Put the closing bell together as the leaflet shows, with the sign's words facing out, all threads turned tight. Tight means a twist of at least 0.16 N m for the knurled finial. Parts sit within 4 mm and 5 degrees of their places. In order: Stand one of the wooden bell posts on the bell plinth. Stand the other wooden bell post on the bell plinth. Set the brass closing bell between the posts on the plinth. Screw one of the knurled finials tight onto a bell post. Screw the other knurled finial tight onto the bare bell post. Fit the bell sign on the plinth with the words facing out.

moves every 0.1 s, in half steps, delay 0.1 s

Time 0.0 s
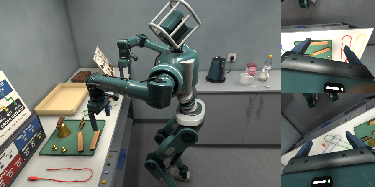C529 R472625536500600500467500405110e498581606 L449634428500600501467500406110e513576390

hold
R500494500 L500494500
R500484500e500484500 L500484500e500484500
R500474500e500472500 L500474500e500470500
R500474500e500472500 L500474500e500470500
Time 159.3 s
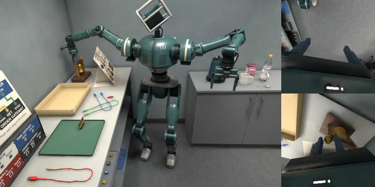C529 R343640662500600501431499573035e416569650 L615629490499600500595500469110e653571555

R500500502500398500500
R500500502500400498500
R500500500502398500500
R502500498502398500500
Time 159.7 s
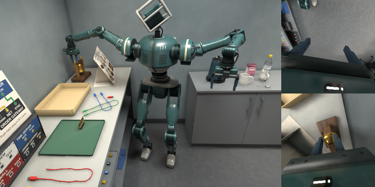C529 R343640663500600501400500504035e417572652 L615629490499600500595500469110e653571555

R502500500500400500500
R500502500500400500500
R500502500500404500486
R500500500500440500500
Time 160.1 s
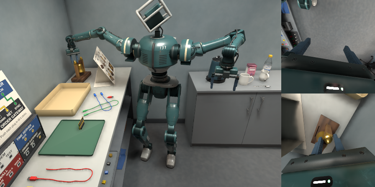C529 R343640662500600501425501434035e418575654 L615629490499600500595500469110e653571555

R500498500500486500500
R500500500500540500500
R500500500500582500500
R500500500500598500493
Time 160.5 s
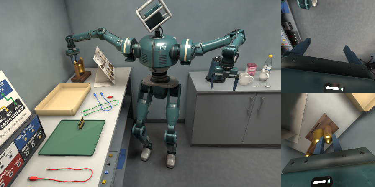C529 R343640662500600501422501437026e417574653 L615629490499600500595500469110e653571555

R500500500500602500504
R500498500498600500500e496494496
R500498500498600500500
R500498500498602500500
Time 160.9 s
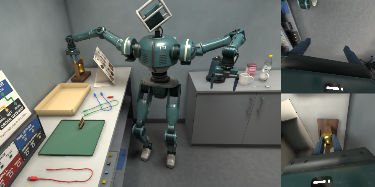C529 R343640663500600501400499509026e417572652 L615629490500600500595500469110e653571555

R500498500500602498500
R500498500498600498500
R500498500498602500500
R500498498498602500500
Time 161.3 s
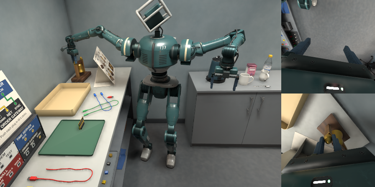C529 R343640663500600501435499576026e416569649 L615629490500600500595500469110e653571555

R500498498498602498500
R500498498498600498500
R502498498498600500500
R502498498498600500500
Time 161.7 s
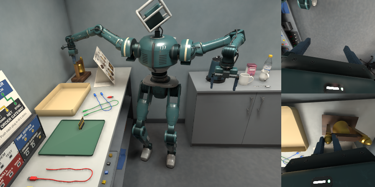C529 R343640663500600502506498600026e415566646 L615629490500600500595500469110e653571555

R500498498498600500500
R498498498498600500500
R498498498498602500500
R500498498498602500500
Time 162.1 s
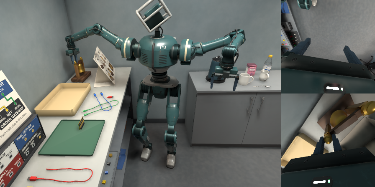C529 R343640663500600502574499568026e413564642 L615629490500600500595500469110e653571555

R500498498498602502500
R500498498498600502500
R498498498498600500500
R498498500498602500500
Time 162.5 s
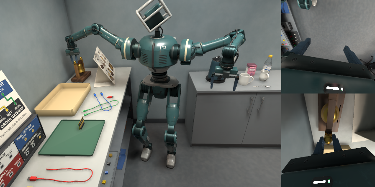C529 R344640662500600502600500497026e411563637 L615629490499600500595500469110e653571555

R500498500498600500500
R500498500498600500500e496498488
R500498498498594500500
R500498498498558500500
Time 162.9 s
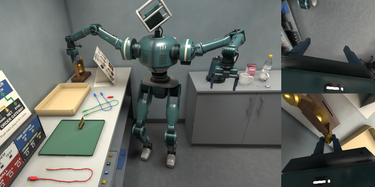C529 R343640663500600502570501429026e409562634 L615629490500600500595500469110e653571555

hold
hold
R502498500
hold
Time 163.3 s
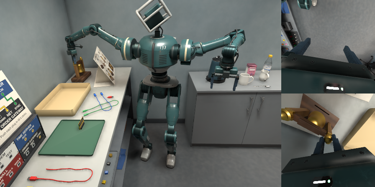C529 R343640663500600502557501418026e409562633 L615629490500600500595500469110e653571555

R502498500500500500510
R502498498500500500509
R500498500500484498500
R500500500500444498500
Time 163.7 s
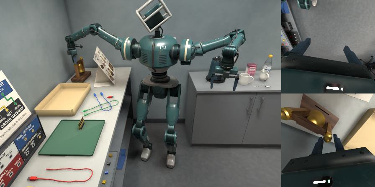C529 R343640662499600502559502419035e409562634 L615629490499600500595500469110e653571555

R500502500500410500500
R502500500502400500500
R502500500502400500500
R500500500502400500500
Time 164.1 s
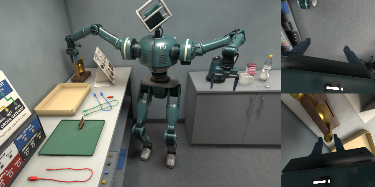C529 R344640662500600501596500472035e411563638 L615629490499600500595500469110e653571555

R500500502502400500500
R500498502502400500500
R500500500500400500500
R500500500500400500500
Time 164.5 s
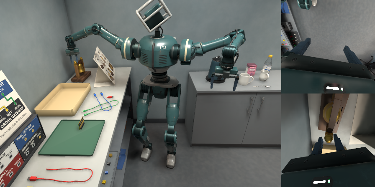C529 R343640663500600502589499546035e413564642 L615629490499600500595500469110e653571555

R500500500500400500500
R500500500502398502500
R502500500502398502500
R502500500502400500500
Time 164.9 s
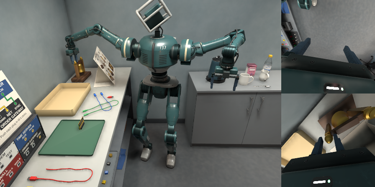C529 R343640662500600501532499595035e415566646 L615629490499600500595500469110e653571555

R500500500500400500500
R500500500500400500500
R500500502502400500500
R500500502502398500500
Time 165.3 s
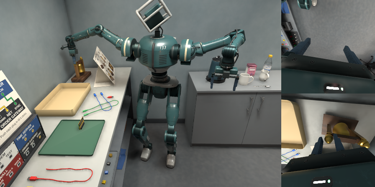C529 R343640662500600501458499591035e416568649 L615629490499600500595500469110e653571555

R500500500500398500500
R500502500500400500500
R500502500502398500500
R500500500502400500500
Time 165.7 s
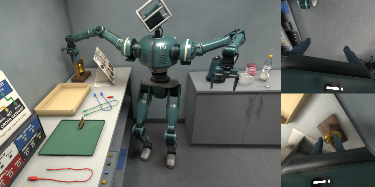C529 R343640663500600501406499535035e417571651 L615629490499600500595500469110e653571555

R502500500500400500500
R502500500500400500500
R500500500502398500500
R500500500502400500500
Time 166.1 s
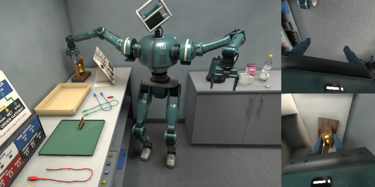C529 R343640663500600501408500460035e417574653 L615629490499600500595500469110e653571555

R500500500500416500486
R500500500500454500500
R500500500500502500500
R500500500500554500500
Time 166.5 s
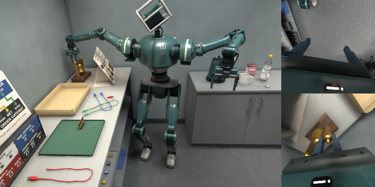C529 R343640663500600501436501423027e418575654 L615629490499600500595500469110e653571555

R500500500498588500500
R500500500498600500493
R500500500500600500504e498494496
R500500498500602500500
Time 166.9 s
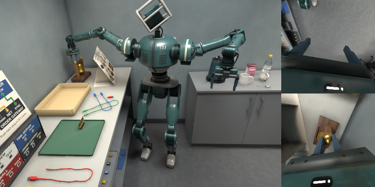C529 R343640663500600501403500477026e417573653 L615629490499600500595500469110e653571555

R500500500498602500500
R500500500498602500500
R500500498498600500500
R500500498498600498500
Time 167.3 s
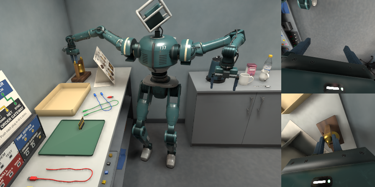C529 R343640663499600501414499551026e417570651 L615629490499600500595500469110e653571555

R500500500498602498500
R500500500498602498500
R500500498498600500500
R500500498498600500500
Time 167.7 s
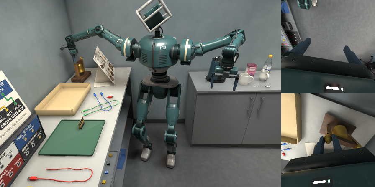C529 R343640663500600501474499597026e415567648 L615629490499600500595500469110e653571555

R500500498498600500500
R498500498498602500500
R498500498498602500500
R498500498498602500500
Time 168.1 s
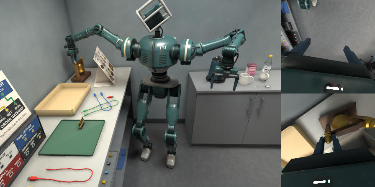C529 R343640663500600502548498588026e414565644 L615629490499600500595500469110e653571555

R500500498496602500500
R498500498498600502500
R498500498498602502500
R498498498498600502500
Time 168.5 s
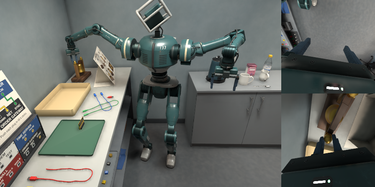C529 R343640663500600502596499530026e412564640 L615629490499600500595500469110e653571555

R498500500498600500500
R498500500498602500500
R500500500498602500500
R500500498498600500500
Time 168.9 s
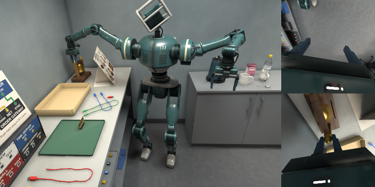C529 R343640663500600501589501455026e410562635 L615629490499600500595500469110e653571555

R500500498498586500500
R502500498498546498500
R502500500498512498500
hold
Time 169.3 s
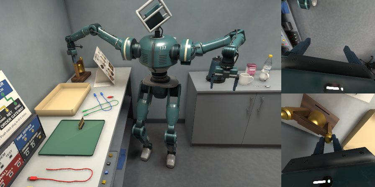C529 R343640663500600502557502418026e409562633 L615629490499600500595500469110e653571555

hold
R500500498500500500500
R500500498500500500510
R500500498500500500509
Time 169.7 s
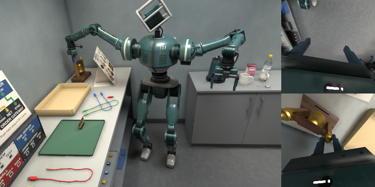C529 R343640663500600502557502418026e409562633 L615629490499600500595500469110e653571555

R500500500500496500500
R500498500500464500500
R500498500500424500500e510504524
R502500502502404500500
